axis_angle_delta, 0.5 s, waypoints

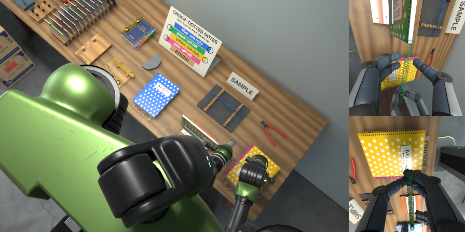R 376 -147 144, 0 1 -100, -100 2 0, 0, tips 0 1 141, 12 2 145, -12 2 145. L 373 -25 167, 44 1 -90, 90 -2 44, 25, tips 0 22 145, 12 -20 146, -12 -21 146. Base. Camera 33 -53 1336, 26 23 -94, 65 -76 -1

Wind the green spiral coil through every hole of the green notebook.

right position: 0.0 0.0 0.0; rotation: -0.06 0.64 -0.76 0.1; thumb: 0.0 1.5 -0.9; index: 0.0 -1.4 -0.7; middle: 0.0 -1.4 -0.7
left position: -0.2 -0.2 -0.3; rotation: -0.02 -1.00 -0.01 45.2; gripper: 2.5; thumb: 0.0 -0.1 0.0; index: 0.0 0.0 0.0; middle: 0.0 0.0 0.0
base: 0.0 0.0 0.0
